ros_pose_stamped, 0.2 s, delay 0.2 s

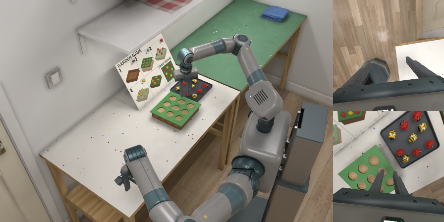R 532 -338 94, 0 0 -100, -82 -58 1, 34. L 446 411 172, 0 0 -100, 97 -24 0, 128. Base. Camera 26 1073 1390, 29 -66 -69, -92 -39 -2
right_pose: {position: {x: 0.5323, y: -0.3384, z: 0.0943}, orientation: {x: 0.888, y: -0.461, z: -0.001, w: 0.002}}
right_gripper: {position: 0.0338}
left_pose: {position: {x: 0.4462, y: 0.4115, z: 0.1719}, orientation: {x: 0.787, y: 0.617, z: 0.001, w: 0.002}}
left_gripper: {position: 0.1280}
base: {forward: 0.0000, left: 0.0000, turn_left: 0.000}

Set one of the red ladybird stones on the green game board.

right_pose: {position: {x: 0.5012, y: -0.4394, z: 0.0817}, orientation: {x: 0.917, y: -0.399, z: -0.001, w: 0.001}}
right_gripper: {position: 0.0435}
left_pose: {position: {x: 0.4459, y: 0.4107, z: 0.1724}, orientation: {x: 0.787, y: 0.617, z: 0.001, w: 0.001}}
base: {forward: 0.0000, left: 0.0001, turn_left: 0.000}
